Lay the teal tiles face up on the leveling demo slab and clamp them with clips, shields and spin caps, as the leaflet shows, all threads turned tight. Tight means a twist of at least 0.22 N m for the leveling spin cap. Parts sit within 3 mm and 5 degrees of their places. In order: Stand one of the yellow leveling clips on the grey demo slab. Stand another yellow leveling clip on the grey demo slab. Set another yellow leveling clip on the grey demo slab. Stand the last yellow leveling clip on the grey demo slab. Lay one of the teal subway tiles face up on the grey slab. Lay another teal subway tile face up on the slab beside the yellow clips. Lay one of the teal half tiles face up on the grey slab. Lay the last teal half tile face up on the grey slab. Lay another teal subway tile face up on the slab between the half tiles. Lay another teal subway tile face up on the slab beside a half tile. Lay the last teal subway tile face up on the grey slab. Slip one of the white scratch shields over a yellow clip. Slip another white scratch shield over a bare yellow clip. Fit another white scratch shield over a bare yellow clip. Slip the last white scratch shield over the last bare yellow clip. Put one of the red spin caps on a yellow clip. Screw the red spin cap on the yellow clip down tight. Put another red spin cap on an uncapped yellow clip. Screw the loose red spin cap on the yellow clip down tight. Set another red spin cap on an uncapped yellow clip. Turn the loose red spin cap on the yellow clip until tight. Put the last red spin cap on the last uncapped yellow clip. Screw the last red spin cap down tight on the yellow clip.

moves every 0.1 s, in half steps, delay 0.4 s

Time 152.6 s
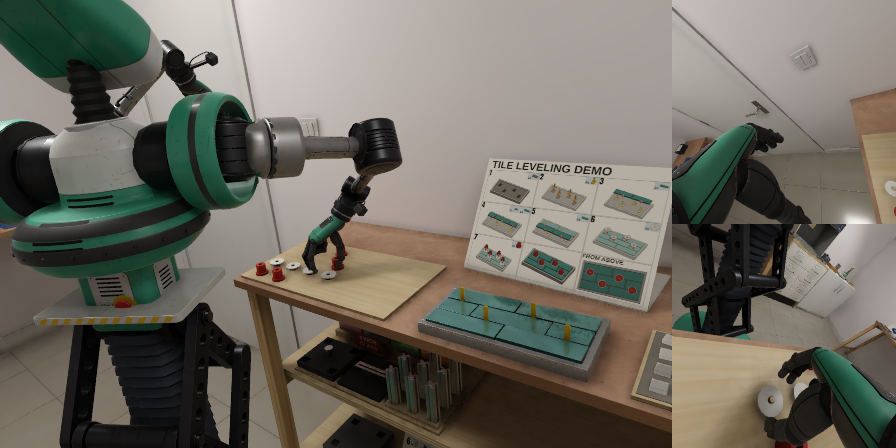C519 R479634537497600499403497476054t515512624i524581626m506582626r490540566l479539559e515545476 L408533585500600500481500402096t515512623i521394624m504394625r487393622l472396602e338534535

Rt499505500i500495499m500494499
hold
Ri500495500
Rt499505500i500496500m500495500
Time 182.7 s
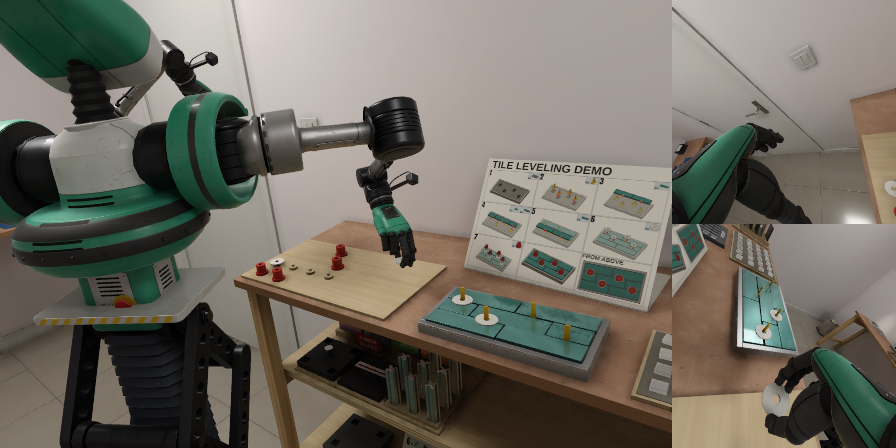C519 R530620502501600497535496406034t516516624i524566626m506564625r490543556l478542551e524535457 L408533585501600500481500402096t515512623i521394624m504394625r487393622l472396602e338534535

R589502413500446498500e471508375
R586502411502446498500e461508377
R586502411502448498500e452504383
R586502409502448498500e452496402
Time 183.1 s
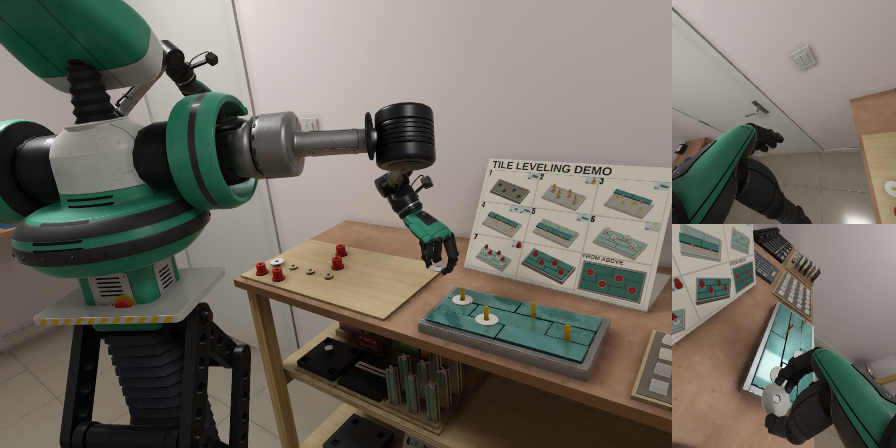C519 R549620486502600497569497428034t516516624i524566626m506564625r490543556l478542551e525535433 L408533585501600500481500402096t515512623i521394624m504394625r487393622l472396602e338534535

R586502409502450498500e451488416
R584502410502450498500e453484430
R579502415502454498500e464486450
R559512437502466498500
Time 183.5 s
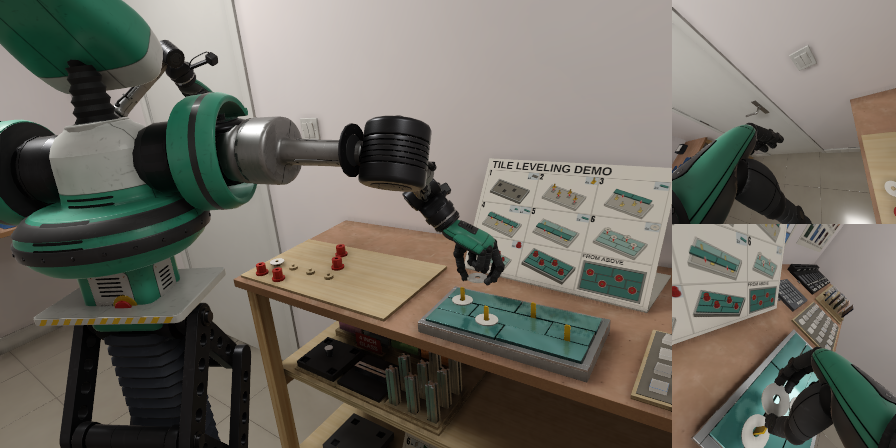C519 R566621468502600499590498457034t516516624i524566626m506564625r490543556l478542551e517537409 L408533585501600500481500402096t515512623i521394624m504394625r487393622l472396602e338534535

R535522462501480496500
R515518485500490498500
hold
R500500500t500508499i498493498m500499499
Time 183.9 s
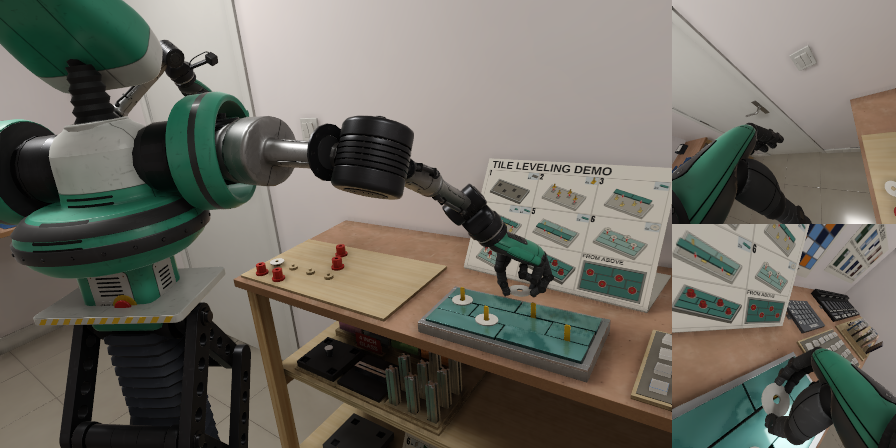C519 R581622451502600501599498488034t516516624i524566626m506564625r490543556l478542551e509534396 L407533585500600500481500402096t515512623i521394624m504394625r487393622l472396602e338534535

hold
hold
R502502500502504498500
R502504500501506496500
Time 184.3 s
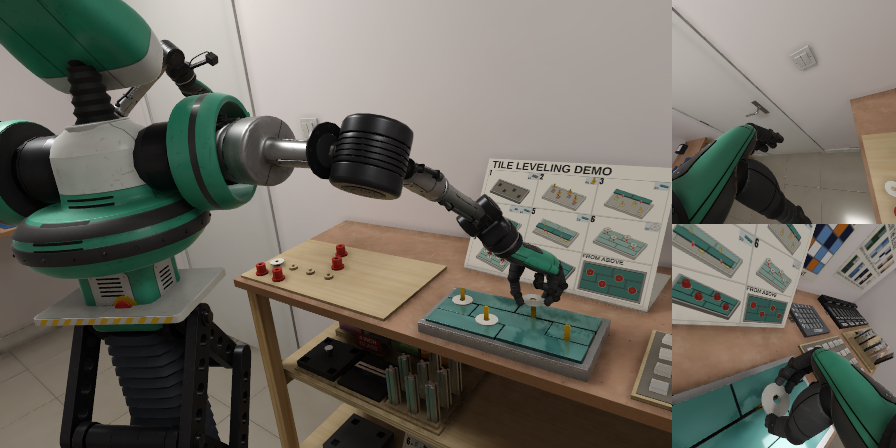C519 R584625448503600501600497495034t516516624i524566626m506564625r490543556l478542551e508534395 L408533585500600500481500402096t515512623i521394624m504394625r487393622l472396602e338534535

R502504500502504498500
R500504500
R500506500
R500510500
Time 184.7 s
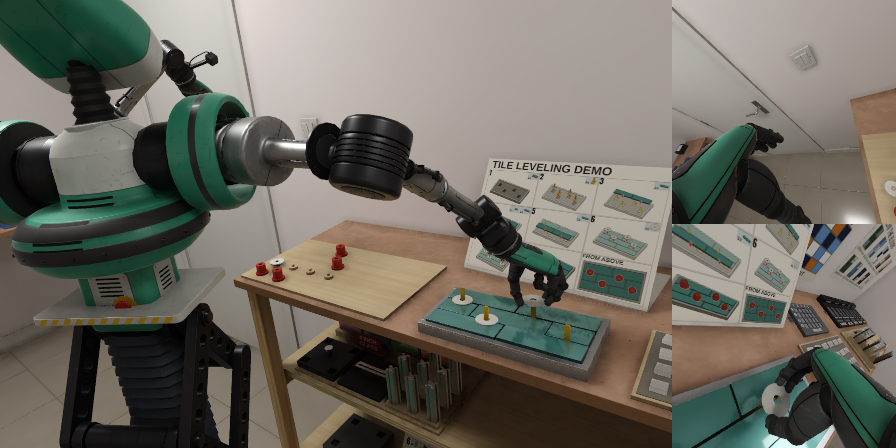C519 R585625448504600501600496493035t516516624i523566626m506565625r490543556l478542551e508534395 L408533585500600500481500402096t515512623i521394624m504394625r487393622l472396602e338534535

R500516498
R500520498
R500522500
R500522502e505512505
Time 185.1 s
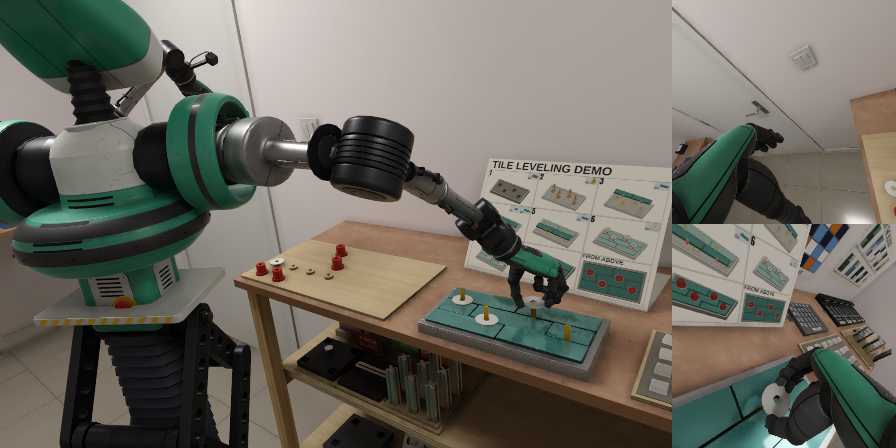C519 R585627448504600502600496492035t516516624i523566626m506565625r490543556l478542551e509534396 L408533585500600500481500402096t515512623i521394624m504394625r487393622l472396602e338534535

R500516500
R500510498t501507500i500495499
Rt500502500i500498500m500499500
R500502500t500499500i500501500m500501500
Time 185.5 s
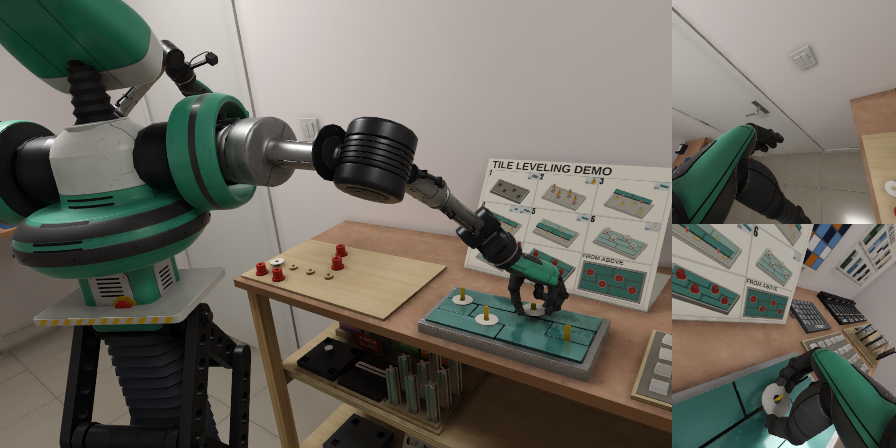C519 R585631448504600502600496492035t516516624i523566626m506565625r490543556l478542551e510535397 L408533585500600500481500402096t515512623i521394624m504394625r487393622l472396602e338534535

Ri499501500m500502500
Rt500498500i499502500m500502500
Rt500497500i500502500m500503500
Rt500494500i500507499m500507500r500499501l500499501
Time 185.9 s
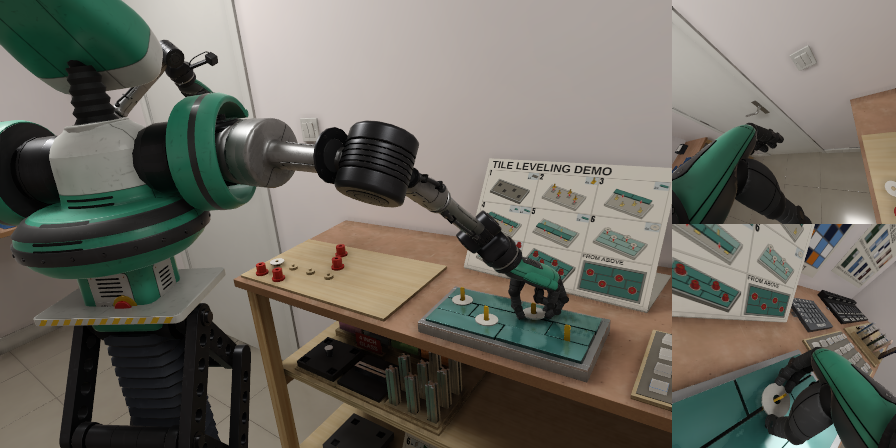C519 R585632448504600502600496492036t516515624i524567626m506565625r490543556l478542551e510537398 L407533585501600500481500402096t515512623i521394624m504394625r487393622l472396602e338534535

Rt500491500i500512499m500512500r500498504l500500503
Rt500491500i500510499r500499504l500499504
Rr501498504l501498506
Rr500499505l501498503
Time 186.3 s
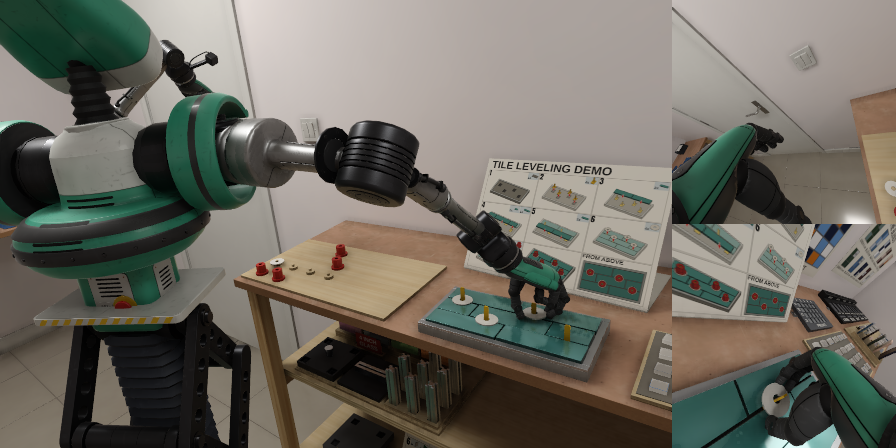C519 R585633448504600502600496492040t515514624i523569626m506568625r490543556l478542551e510537398 L407533585500600500481500402096t515512623i521394624m504394625r487393622l472396602e338534535

Rr500499505
Rt499499500r500500504l500500502
hold
Rt499500500
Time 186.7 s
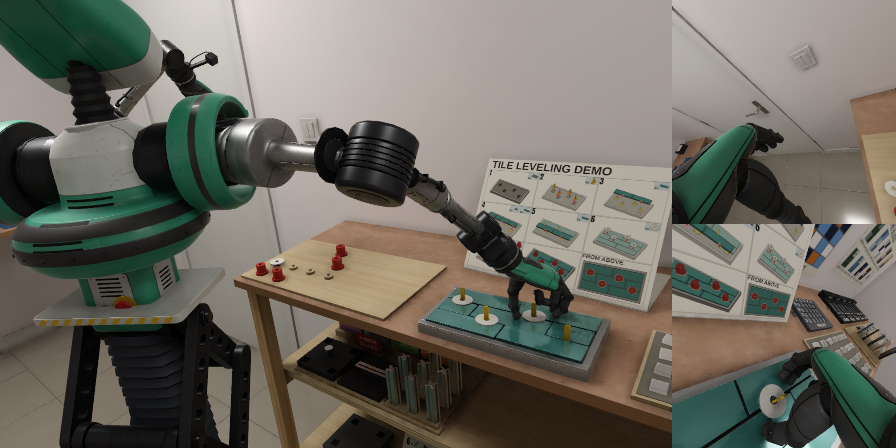C519 R585633448504600502600496492058t515507624i523580625m506579625r490541561l478540556e510537398 L407533585500600500481500402096t515512623i521394624m504394625r487393622l472396602e338534535

Rl501500501
Rt499501500
hold
Rt499502500l500499501
hold
R500480498t499503500
R498450498i500501500m500502500
R484432511500508500500t500503500i500500501m500501500e481484475
R461434530500520500500t501503500i500501500m500502500
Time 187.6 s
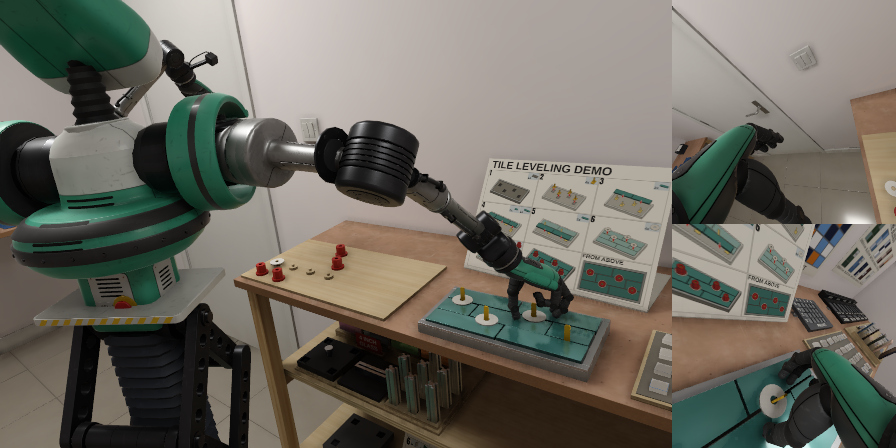C519 R585633448504600502600496492058t515507624i523580625m506579625r490540566l479539559e510537398 L407533585501600500481500402096t515512623i521394624m504394625r487393622l472396602e338534535

R437454553500534500500t501503500
R418478569500546502500e524510530
R409494577498550502500e539516553
R406498580498552502500e547514572
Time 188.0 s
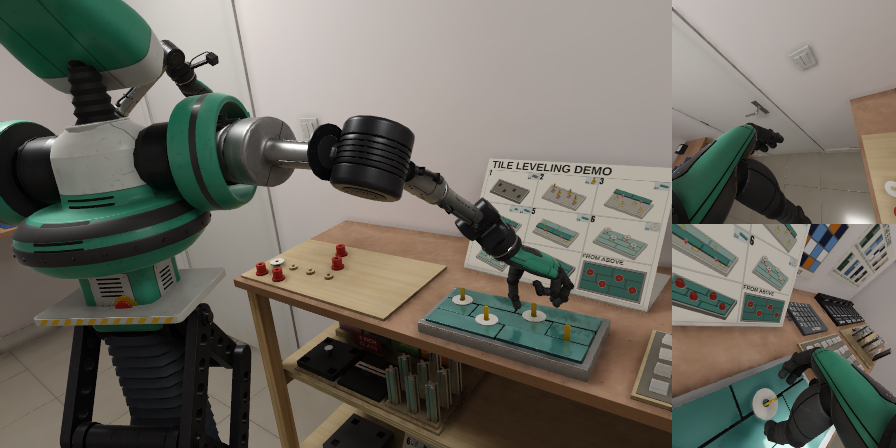C519 R584625448504600502599496490056t514509624i524581625m506580625r490540566l478539560e508534395 L408533585500600500481500402096t515512623i521394624m504394625r487393622l472396602e338534535

R405500578498552502500e550512588
R406498580498552502500e549508600
R405498578498552502500
R405496578498552502500
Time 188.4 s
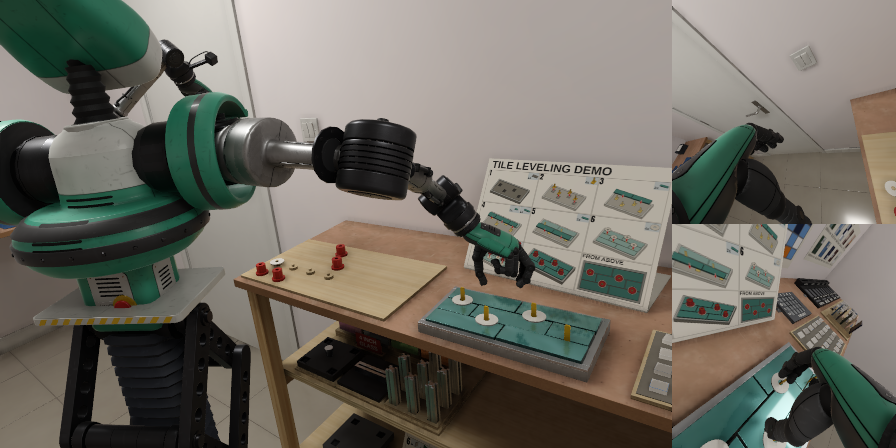C519 R569618461505600501593496463054t515512624i523581625m506581625r490540566l478539560e511535399 L407532585501600500481500402096t515512623i521394624m504394625r487393622l472396602e338533535

R404498578498552502500
R405498578498552502500
R405500578498552502500
R405500578498554502500
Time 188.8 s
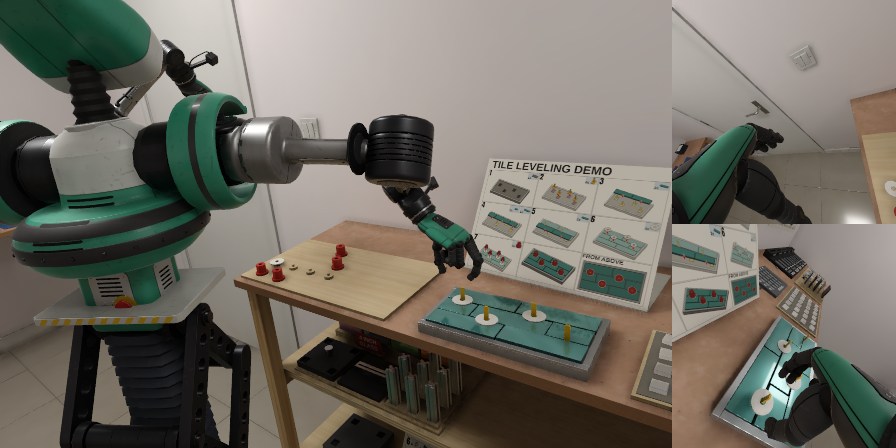C519 R550618477504600499573496432054t515512624i524581625m506581625r490540566l478539560e521537418 L408532585500600500481500402096t515512623i521394624m504394625r487393622l472396602e338533535

R404500578500554502500
R404500578500552502500e480496604
R405500578500552502500e473498599
R405498578500552502500e469504590
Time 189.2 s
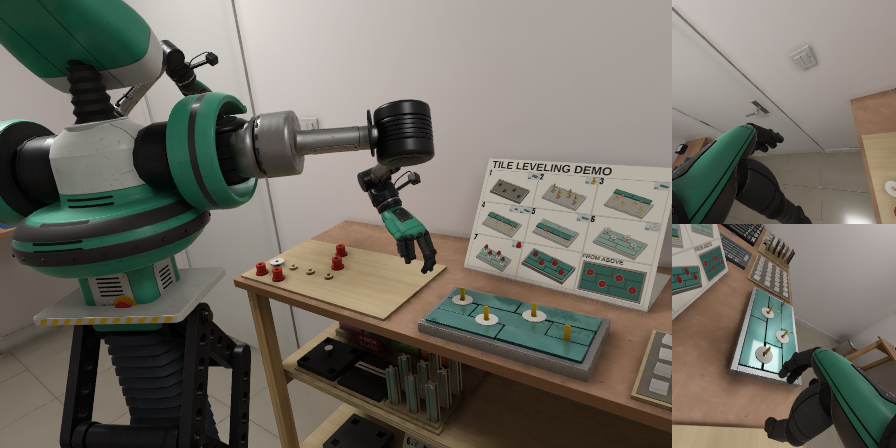C519 R532618493504600497545496411054t515512624i524581625m506581625r490540566l478539560e525535442 L408533585500600500481500402096t515512623i521394624m504394625r487393622l472396602e338534535

R405500578500552502500e465508582
R404500578501552504500e462510577
R405500578502554502500
R405498578502554502500
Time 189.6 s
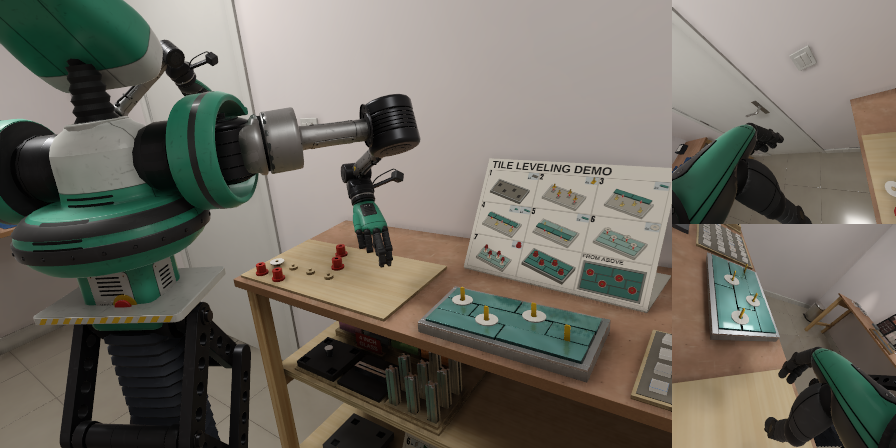C519 R513618509503600496509496401054t515512624i524581625m506581625r490540566l478539560e521534464 L408533585500600500481500402096t515512623i521394624m504394625r487393622l472396602e338533535

R405500576500552502500
R405500578500552502500
R405502578502552502500
R405502578502554502500
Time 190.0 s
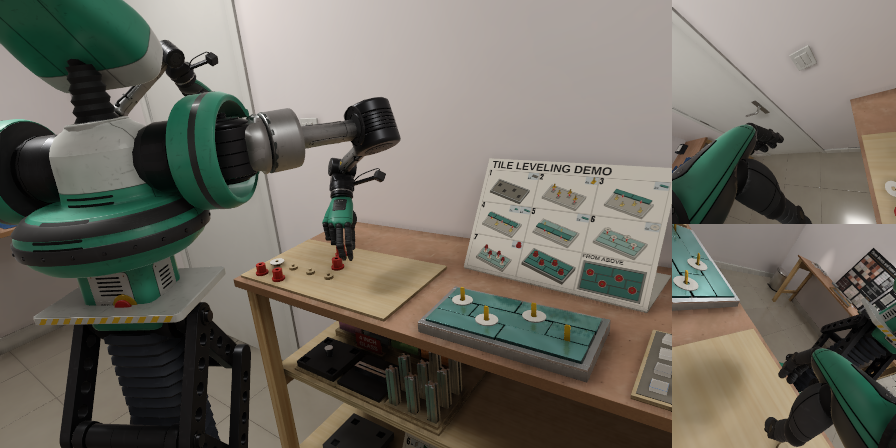C519 R494618525501600496473497404054t515512624i524581625m506581625r490540566l478539560e514536480 L408533585500600500481500402096t515512623i521394624m504394625r487393622l472396602e338533535

R405502578502554502500
R405502578502552500500
R405502578502552500500
R405502578502552502500
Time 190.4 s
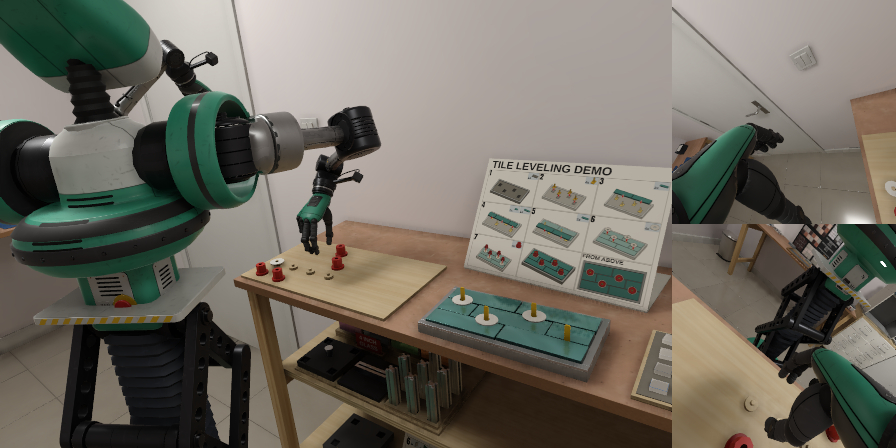C519 R475618541499600496441497419054t515512624i524581625m506581625r490540566l478539560e505540491 L408533585500600500481500402096t515512623i521394624m504394625r487393622l472396602e338533535

R411510573502550502500
R418520567502546502500
R442534548502534500500
R468542525502518500500
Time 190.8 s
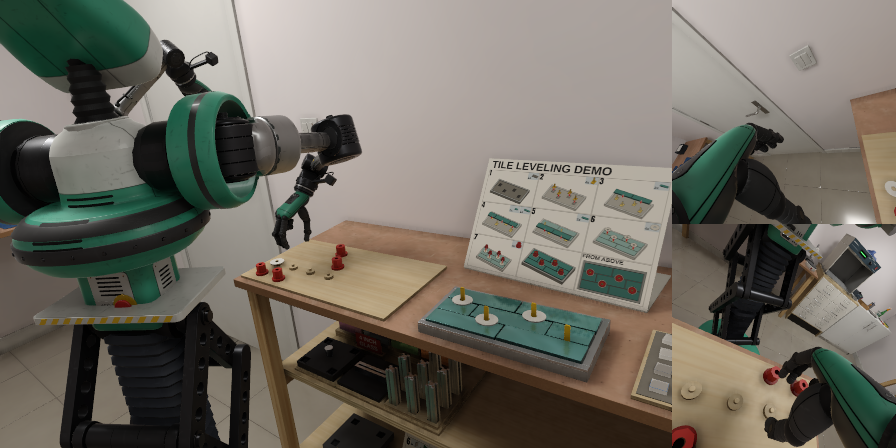C519 R457619556498600497416497446054t515512624i524581625m506581625r490540566l478539560e495543500 L408533585500600500481500402096t515512623i521394624m504394625r487393622l472396602e338533535

R489536508
hold
hold
hold
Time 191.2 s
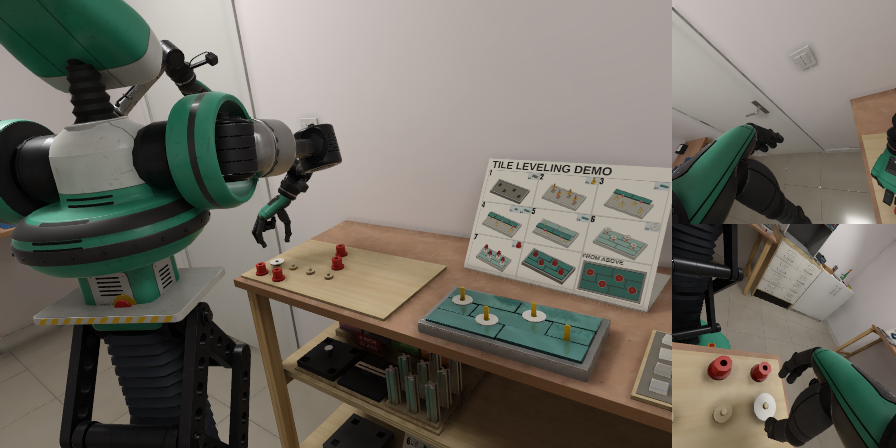C519 R441623570497600498404497473054t515512624i524581625m506581625r490540566l478539560e484547506 L407533585500600500481500402096t515512623i521394624m504394625r487393622l472396602e338533535

R500518502
R501536504
R501544504
R501538504500502500500
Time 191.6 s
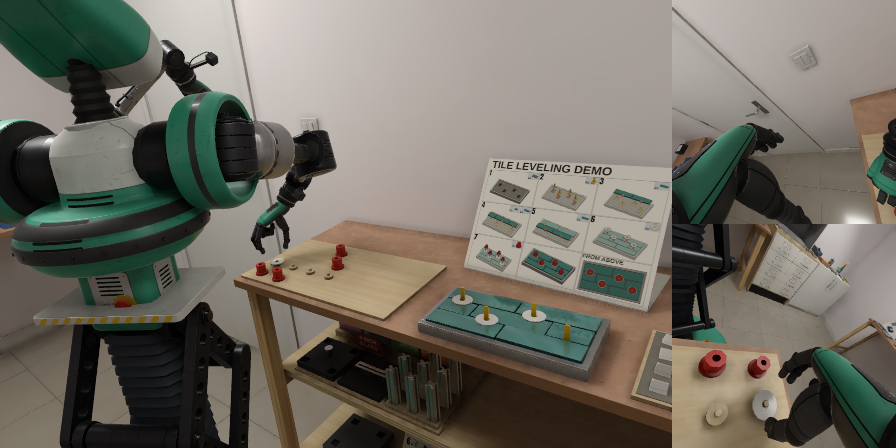C519 R440627571497600499403497476054t515512624i524581625m506581625r490540566l478539560e482550506 L408533585500600500481500402096t515512623i521394624m504394625r487393622l472396602e338533535

R500534500
R500528498
R500516498
R500506500
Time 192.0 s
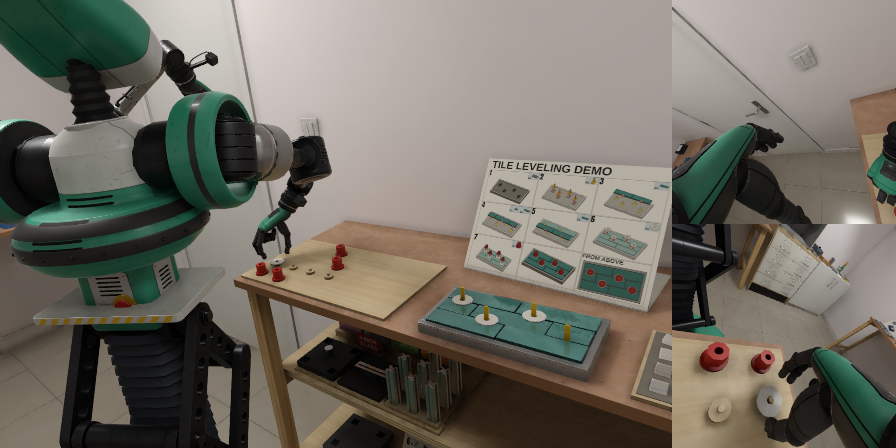C519 R440633571497600499403497476054t515512624i524581625m506581625r490540566l478539560e478554507 L407533585500600500481500402096t515512623i521394624m504394625r487393622l472396602e338533535

hold
Rt500503500i500497500m500498500
Rt500505500i500495500m500496500
hold
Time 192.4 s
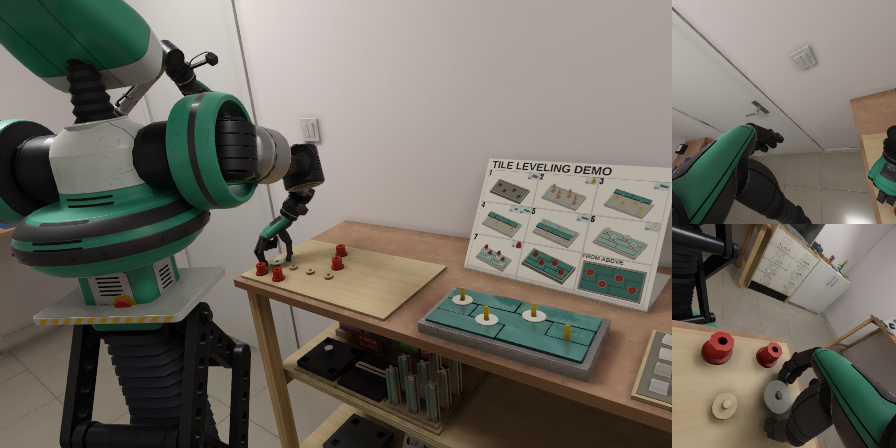C519 R440638571497600499403497477055t515512624i524581625m506581625r490540566l478539560e474557507 L407533585500600500481500402096t515512623i521394624m504394625r487393622l472396602e338533535

Rt499505500i500495500m500496500
Rt499505500i500496500m500496500
Ri500496500m500496500
Rt499500500i500496500m500496500
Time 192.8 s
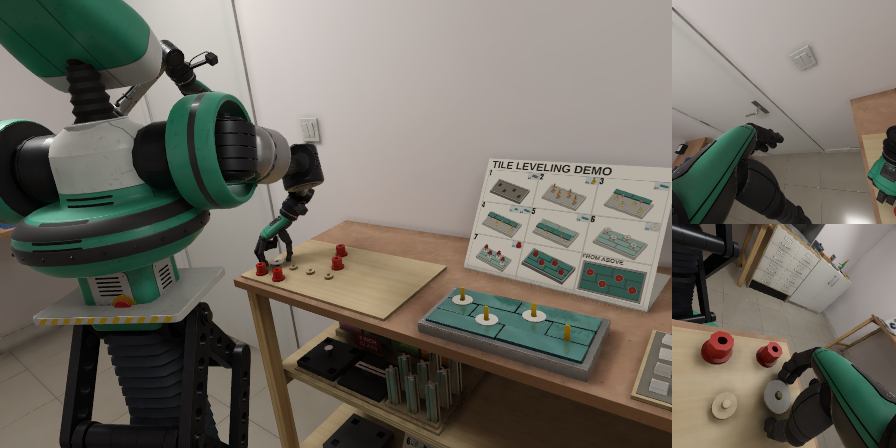C519 R440638572498600500403498477052t516512624i523579625m506580625r490540566l478539560e474557507 L407533585500600500481500402096t515512623i521394624m504394625r487393622l472396602e338533535

Ri500496500m500496500
Ri500496500m500496500
Ri500501500m500496500
Rm500496500
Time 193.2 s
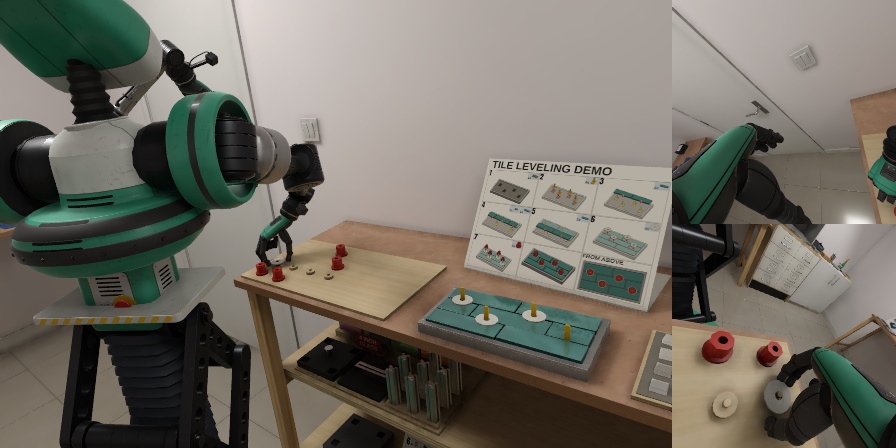C519 R440638572498600500403498477046t516513624i523574625m506575625r490540566l478539560e474557507 L408533585500600500481500402096t515512623i521394624m504394625r487393622l472396602e338533535

Rm500496500
Rm500496500
Rt500506500i500498500m500499500l500500499
Rt500510499i500496499m500498499r500500498l501501498
Rt500514499i500494499m500496498r500500497l501500497
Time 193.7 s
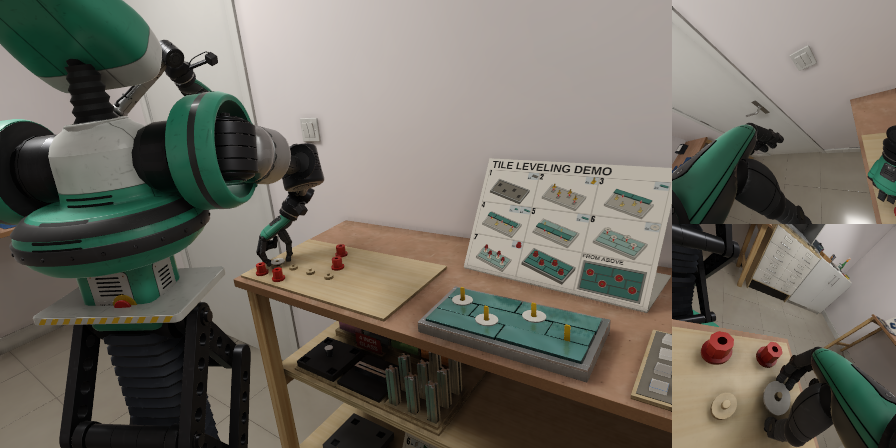C519 R440638572498600500403498477043t516512624i524572625m506569625r490540566l478539560e474557507 L407533585501600500481500402096t515512623i521394624m504394625r487393622l472396602e338533535

Rr500500497l501501497
Rt500511499i499494500m500494499r500500497
R502502498i499493499r500500497l501500498
R502492498m500494499r500500497l500500498
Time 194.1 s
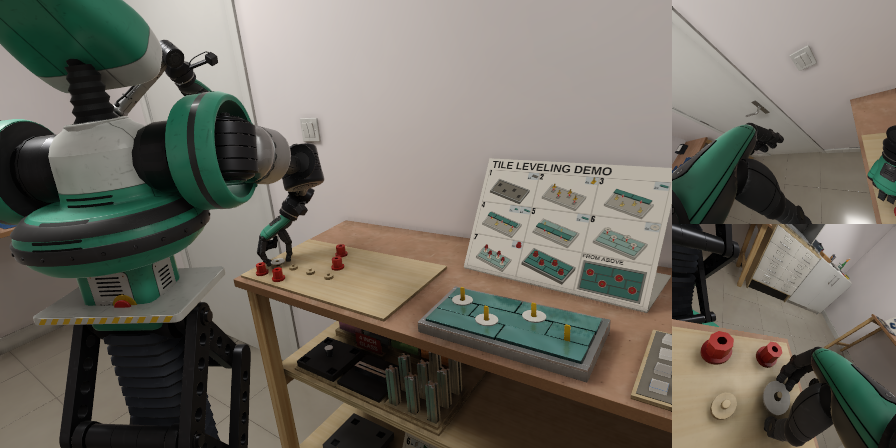C519 R440638572498600500403498477041t516514624i524571625m506568625r490540565l478539559e474557507 L407533585501600500481500402096t515512623i521394624m504394625r487393622l472396602e338533535

R502482498r500500497l500500498
R502474500t501511498m500494498r500500497l500500498
R502474500
R500482500r500501498l500501498
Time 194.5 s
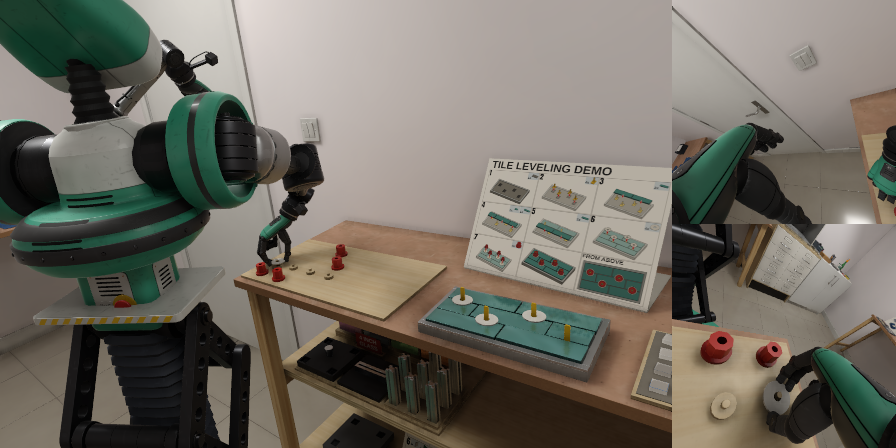C519 R440638572498600500403498476034t515519624i524570625m506567625r490540562l479540556e474557507 L407533585500600500481500402096t515512623i521394624m504394625r487393622l472396602e338533535

R500492498
hold
Rr499501499l500501499
R500494500
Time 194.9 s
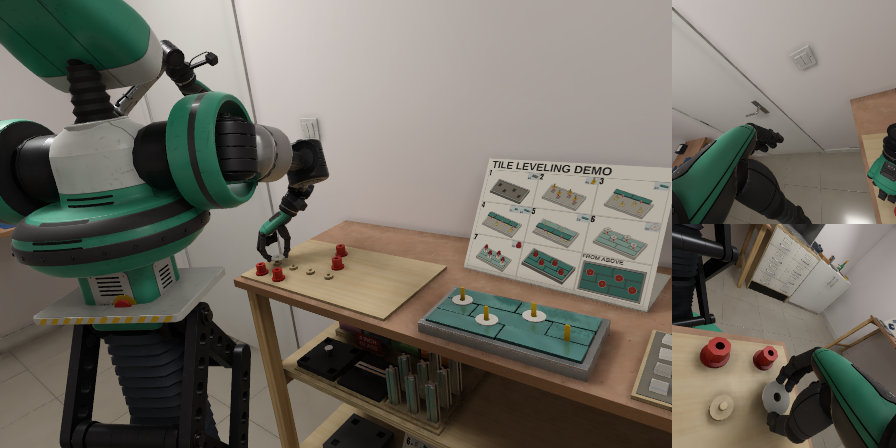C519 R440634572498600500403498477034t515519624i524569625m506566625r490540558l479540553e478554507 L408533585500600500481500402096t515512623i521394624m504394625r487393622l472396602e338533535

R500470498500498500500
R507446495500496500500t502511498r500502499
R532442477500482500500
R558454456500464498500
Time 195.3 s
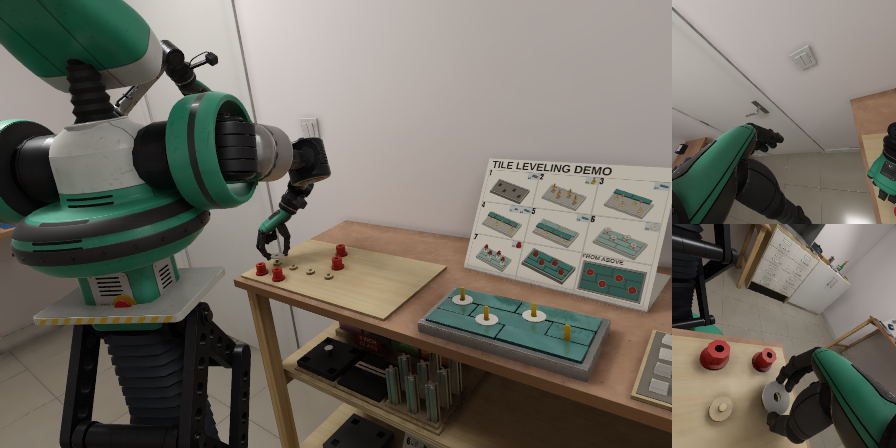C519 R440633571497600499403497477034t515519624i524569625m506566625r490541557l478541552e478554507 L407533585500600500481500402096t515512623i521394624m504394625r487393622l472396602e338533535

R579474437497450496500
R588490429497444495500
R593498426497440495500
R595498426497440496500
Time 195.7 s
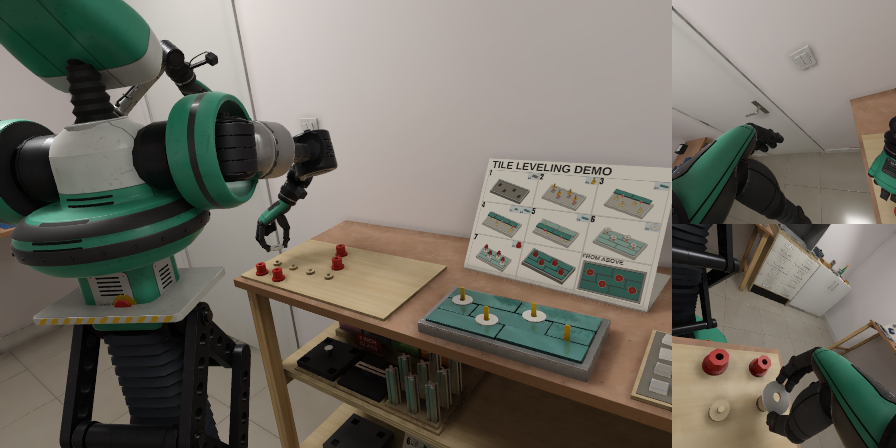C519 R442625570498600499404498472034t516519624i524569625m506566625r490543556l478541551e484549505 L407533585501600500481500402096t515512623i521394624m504394625r487393622l472396602e338533535

R595498424495440497500
R595498424495440495500
R593500424497442496500e545474462
R593500424497444496500
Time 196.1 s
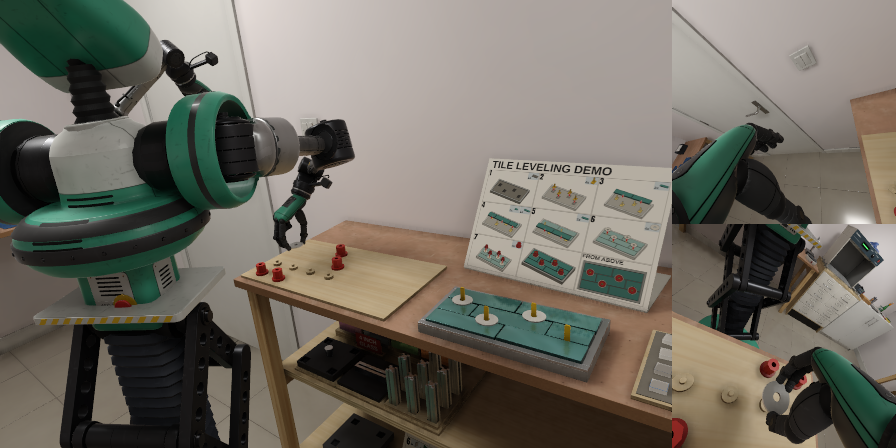C519 R459621556501600498421500439034t516519624i524569625m506566625r490543556l478541551e494545501 L408533585501600500481500402096t515512623i521394624m504394625r487393622l472396602e338533535

R593498422496446499500
R592498420496446499500
R592500420498450500500
R592500420498452500500
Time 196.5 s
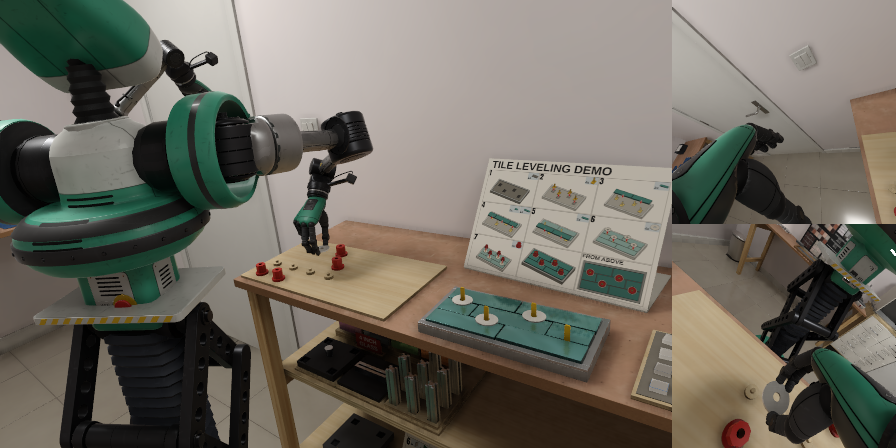C519 R478621541504600498452500412034t516519624i524569625m506566625r490543556l478541551e503541493 L408533585501600500481500402096t515512623i521394624m504394625r487393622l472396602e338534535

R592500418496454501500
R590500419496454501500
R590500419496456503500t500511499
R590500419496456503500
